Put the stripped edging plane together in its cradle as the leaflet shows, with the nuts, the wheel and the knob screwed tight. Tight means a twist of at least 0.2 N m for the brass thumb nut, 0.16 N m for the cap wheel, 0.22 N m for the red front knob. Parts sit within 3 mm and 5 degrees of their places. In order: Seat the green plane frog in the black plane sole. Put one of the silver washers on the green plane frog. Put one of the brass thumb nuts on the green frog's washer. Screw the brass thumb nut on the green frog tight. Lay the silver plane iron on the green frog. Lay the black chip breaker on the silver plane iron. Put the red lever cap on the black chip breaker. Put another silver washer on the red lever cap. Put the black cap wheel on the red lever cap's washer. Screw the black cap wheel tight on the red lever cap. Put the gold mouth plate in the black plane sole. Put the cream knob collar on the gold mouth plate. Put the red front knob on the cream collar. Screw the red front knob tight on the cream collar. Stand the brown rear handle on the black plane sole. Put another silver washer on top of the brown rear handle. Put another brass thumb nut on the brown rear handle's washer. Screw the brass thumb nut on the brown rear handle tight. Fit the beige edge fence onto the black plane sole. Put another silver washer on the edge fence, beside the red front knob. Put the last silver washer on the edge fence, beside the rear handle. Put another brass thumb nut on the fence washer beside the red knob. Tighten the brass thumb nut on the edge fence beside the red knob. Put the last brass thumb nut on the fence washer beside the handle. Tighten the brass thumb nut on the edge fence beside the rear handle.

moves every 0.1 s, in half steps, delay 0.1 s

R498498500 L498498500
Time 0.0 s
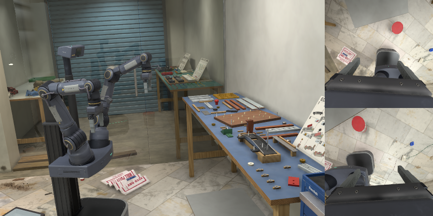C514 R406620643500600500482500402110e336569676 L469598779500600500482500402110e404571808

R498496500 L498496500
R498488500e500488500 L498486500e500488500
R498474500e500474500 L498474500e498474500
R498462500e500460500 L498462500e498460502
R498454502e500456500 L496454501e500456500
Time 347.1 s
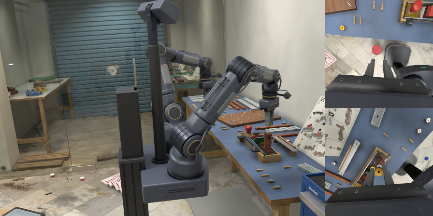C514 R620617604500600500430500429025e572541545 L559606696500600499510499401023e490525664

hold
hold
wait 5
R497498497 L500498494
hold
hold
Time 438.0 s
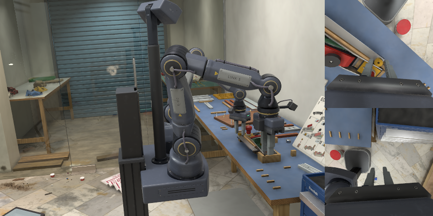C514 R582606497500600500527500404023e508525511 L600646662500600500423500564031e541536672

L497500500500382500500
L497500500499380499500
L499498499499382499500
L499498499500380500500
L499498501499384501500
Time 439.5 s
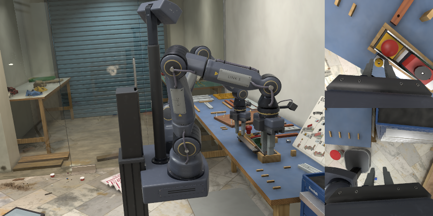C514 R582606496500600500527500404023e508525511 L600646662500600500582500442031e546531648

L497500500500384500500
L500500500500382500500
L500498500500390500491
L497498500500430500500
L497498500500480500500
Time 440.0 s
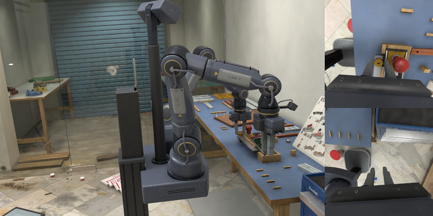C514 R582606496500600500527500404023e508525511 L600646662500600500596500529025e549532638

L499500501499544499500
L499500501500590500495
L499500501500616500500
L499500501500620500500
L499500501500616500500
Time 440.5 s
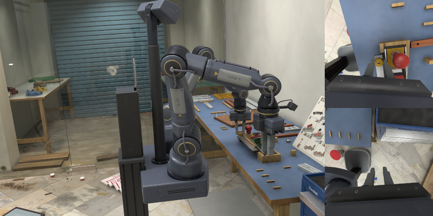C514 R582606496500600500527500404023e508525511 L600646662500600500595500469024e547531646

L499500501500618500500
L499500501500616500500
L497500500500618500500
L497500500500616500500
L499500501500616500500
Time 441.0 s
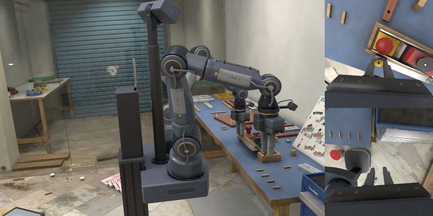C514 R582606496500600500527500404023e508525511 L600646662500600501522501403024e545532657

L499500501500618500500
L499500501500616500500
L499500501500618500500e496506523
L499500501500616500500
L499500501500616500500
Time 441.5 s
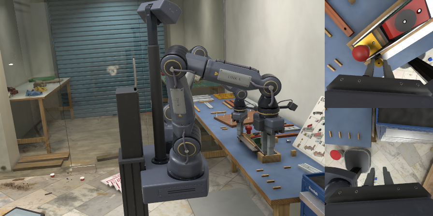C514 R582606496500600500527500404023e508525511 L600646662500600500427500432024e543533664

L499500501500618500500
L499500501501620499500
L499500501501618499500
L499500501501618499500
L499500501500616500500
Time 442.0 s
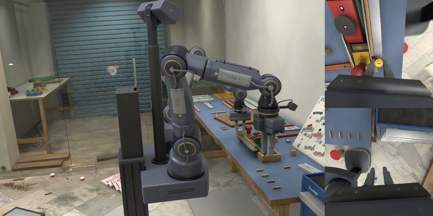C514 R582606496500600500527500404023e508525511 L600646662500600500404500528024e541536671

L499500501500616500500
L499500501501612499500
L500500503501572499500
L500500503500530500500
hold
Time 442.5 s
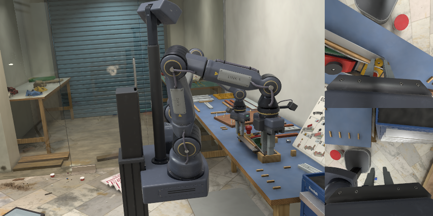C514 R582606496500600500527500404023e508525511 L600646662500600500456500590024e541538676

L499498501501500499500
hold
hold
L499500501500496500515
L499500501500488500507
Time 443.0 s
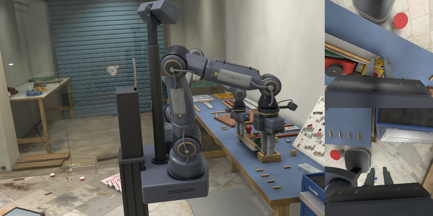C514 R582606497500600500527500404023e508525511 L600646662500600500457500590024e541537676

L499500501500450500500
L499500501500408500500
L499500501500386500500
L499498499500380500500
L499498499500380500500
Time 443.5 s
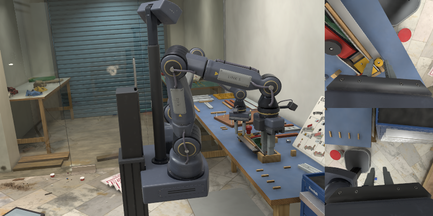C514 R582606497500600500527500404023e508525511 L600646662500600500407500538031e542536672

L499498499500382500500
L497498500500382500500
L497498500500380500500e507488466
L497500500500382500500
L500500500500382500500
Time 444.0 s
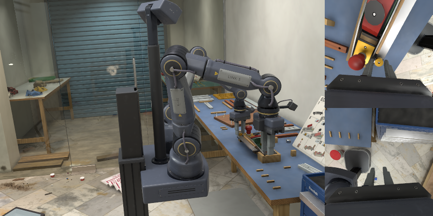C514 R582605497500600500527500404023e508525511 L600646662500600500421500438031e543533664

L499500501500384500500
L499498501500382500500
L497498500500384500500
L499498499500382500500
L499500499499384499500
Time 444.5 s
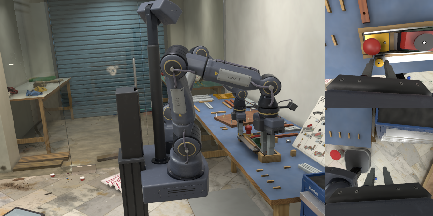C514 R582606497500600500527500404023e508525511 L600646662500600500523500403031e545532656

L497500500499384499500
L497500500500384500500
L497498500500382500500
L499498501500382500500
L497498500500382500500e513502450
